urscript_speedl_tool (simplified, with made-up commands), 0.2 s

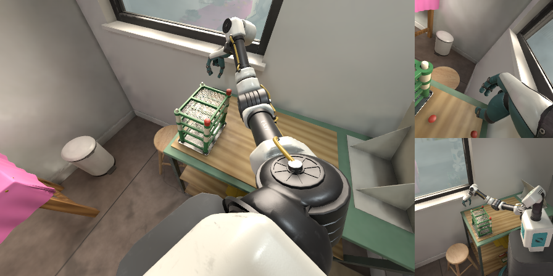R 55 393 695, -1 100 -1, -84 -1 54, 34, tips 15 22 124, 24 71 125, 6 71 125, -10 40 66, -21 39 59. Base. Head -40 52. Camera 598, 3 81 58, 100 -4 0

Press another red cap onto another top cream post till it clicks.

speedl(in_tool([0.039, -0.133, 0.171, 0.02, -0.02, -0.74]), a=5)
rq_move(165)
set_thumb([0.000, 0.000, 0.000])
set_index([0.000, 0.000, 0.000])
set_middle([0.000, 0.000, 0.000])
set_ring([0.000, 0.000, 0.000])
set_little([0.000, 0.000, 0.000])
set_base([0.000, 0.000, 0.00])
set_head([0.00, 0.00])
